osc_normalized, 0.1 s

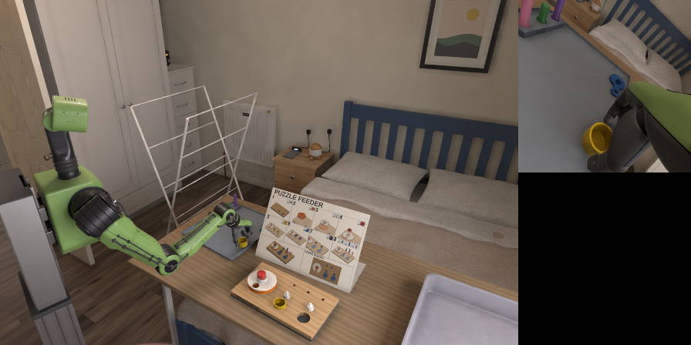R 630 -109 34, 1 -5 -100, 98 21 0, 35, tips 15 12 124, 15 81 125, 6 44 74, -10 40 66. Base. Camera -125 -1170 995, 57 70 -44, 77 -64 -2

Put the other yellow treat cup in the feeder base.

[0.000, 0.000, 0.000, 0.000, 0.000, 0.000, 0.47, 0.000, 0.000, 0.000, 0.000, 0.000, 0.000, 0.000, 0.000, 0.000, 0.000, 0.000, 0.000, 0.000, 0.000, 0.000]
